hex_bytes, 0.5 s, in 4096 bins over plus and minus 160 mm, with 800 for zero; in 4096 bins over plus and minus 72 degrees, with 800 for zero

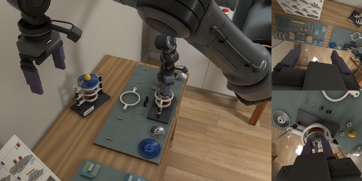R 175 889 968, 0 100 0, -24 0 97, 32. L -210 417 499, 0 100 0, 32 0 95, 94. Base. Camera 1042, 2 68 73, 100 -3 0

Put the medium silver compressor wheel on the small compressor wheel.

9CB80B74E807801795974800800800800800800000800800800
